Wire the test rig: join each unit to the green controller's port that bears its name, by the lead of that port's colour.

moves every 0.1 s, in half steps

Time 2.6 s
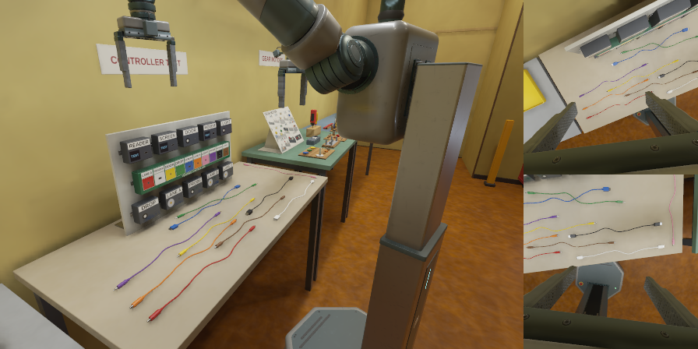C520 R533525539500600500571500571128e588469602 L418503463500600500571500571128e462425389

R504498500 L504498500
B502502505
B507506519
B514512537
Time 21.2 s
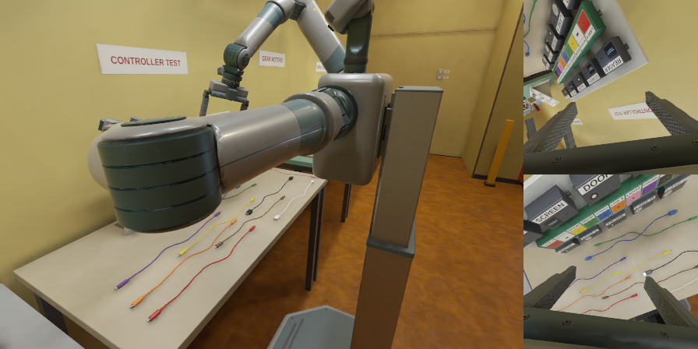C520 R461545498472596506587523544128e534430537 L413534449474512596411457482128e477516313

L526516536477528567500
Re496504500 L526518536476526565500e469514522
L524520535476526565500e468508520
L523520533476526568500e466502521
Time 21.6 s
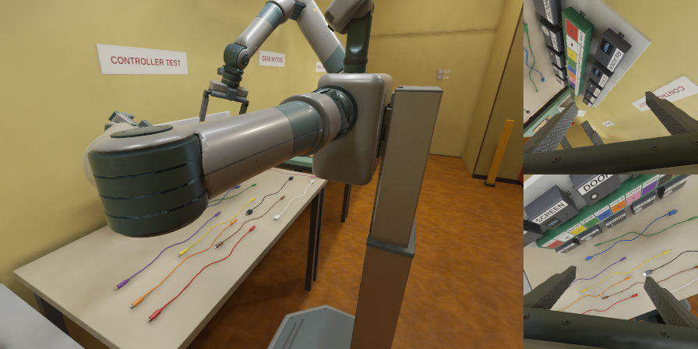C520 R460545498472596506587523544128e534430537 L416537454483516597430429499128e473519316

L521524534473528572500e463498525
Re493502499 L519526531475528566500e466494525
L515524524478524555500e470494521
Re496506500 L512520518480522552500e475492521
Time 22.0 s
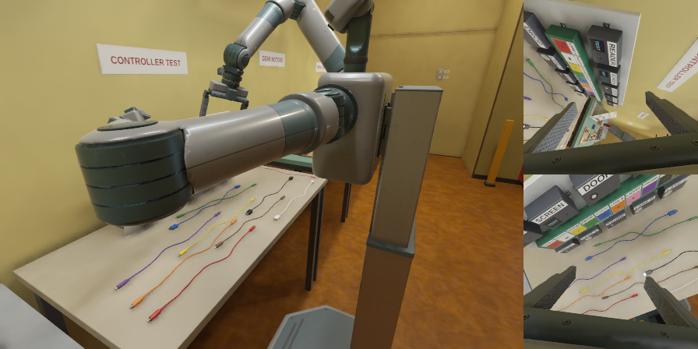C520 R460545498472596506587523544128e534430537 L419542459491524597464409519128e467518320

L510520515481522549500e476492515
L507518512481520545500e477490517
Re495504498 L506516511482518542500e479488516
L502514508483516536500e484490516
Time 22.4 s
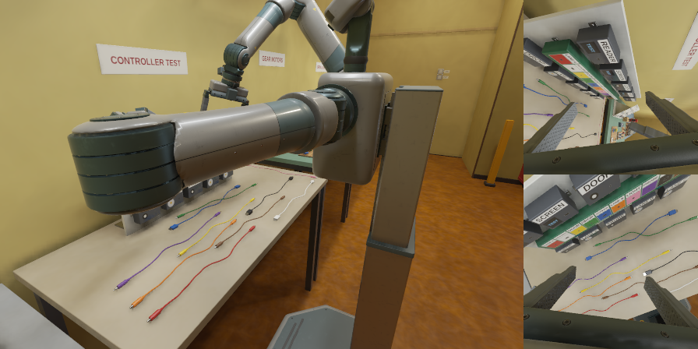C520 R461545498472596506587523544128e534430537 L419545461494532594492406532128e464517323

L502512508486514533500e485490515
L502510504488512527500e489490513
L502508504490510524500e490490510
L501506502492508518500e492492507
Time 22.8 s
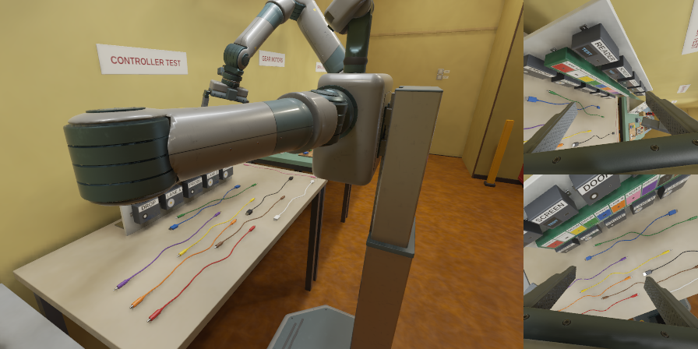C520 R461545498472596506587523544128e534430537 L419548462495538592509408538128e462515324

L502504504495506512500
L503502501496504509500
L503500501
hold
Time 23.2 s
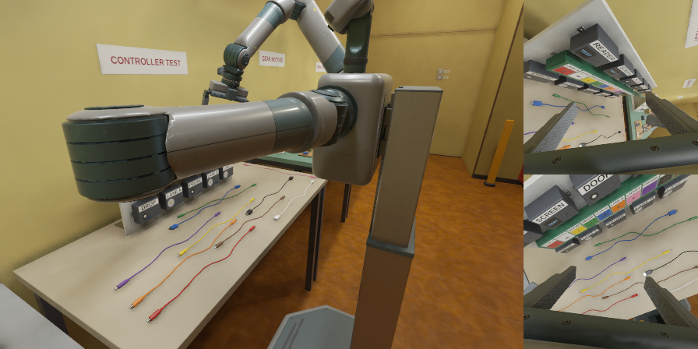C520 R460545498472596506587523544128e534430537 L419548462496540592515409540128e461514325

hold
R503504514505498502500 L506504511495496503500
R504512528511494503500 L506512519489494508500
R503518544516492505500e494504497 L509518529481492515500e477468524
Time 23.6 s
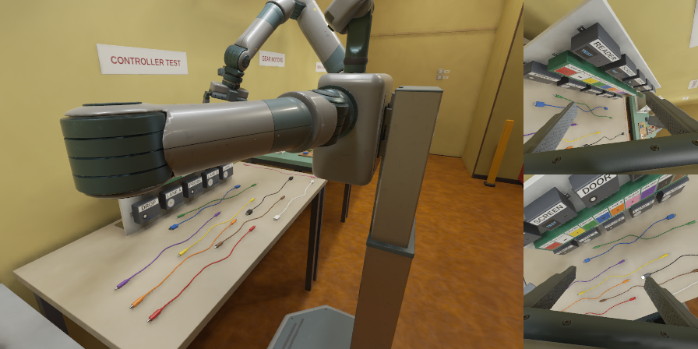C520 R461546501471595509586522546128e534430536 L419550464493543590516412544128e460513326

R504520553519490506500e489508506 L508520532476490518500e470458532
R503522560522488506500e486514512 L509520534475488521500e467452539
R505524563524488507500e484514513 L508522536474488523500e462462543
R503526564528486510500e483518514 L508524536473488526500e457474551
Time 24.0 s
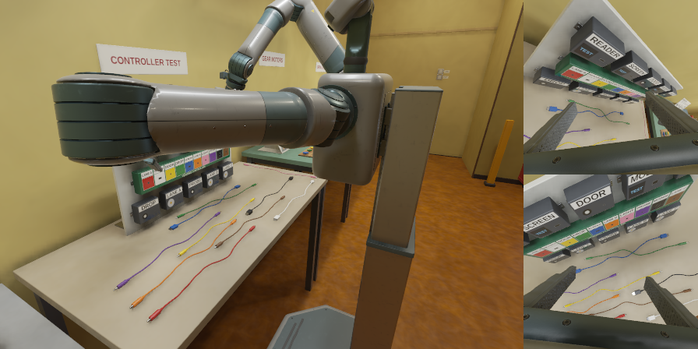C520 R461550511467592519582518554128e533431538 L420554469481554582524422557128e455506332

R502528565529486511500e481520515 L507524537472488529500e450488559
R500530575532484512500e476528527 L506526540468486533500e439492577
R500534587534480516500e470540546 L505528547465486540500
R500538596538478520500e464558568 L506528553462486548500
